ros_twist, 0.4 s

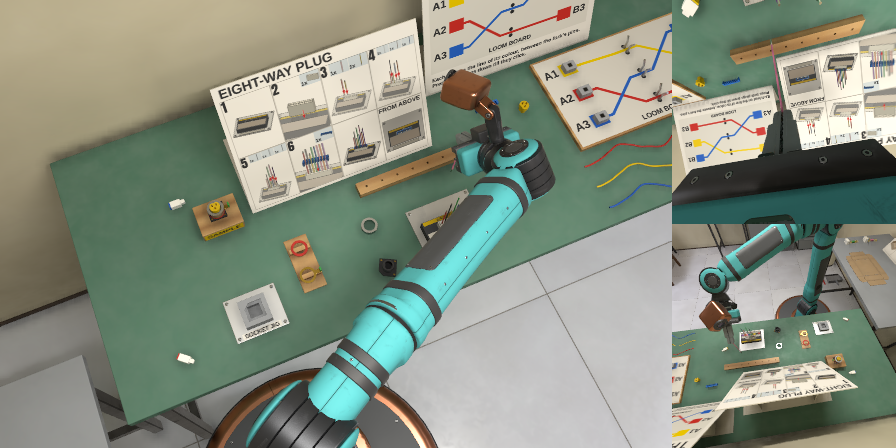R 580 -359 202, 68 17 -71, -26 97 -1, 1. Camera -30 -27 1392, 37 -5 -93, -14 -99 0

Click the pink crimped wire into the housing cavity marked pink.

twist: {linear: {x: -0.153, y: 0.019, z: 0.000}, angular: {x: 0.01, y: 0.05, z: -0.01}}
gripper: {position: 0.000}
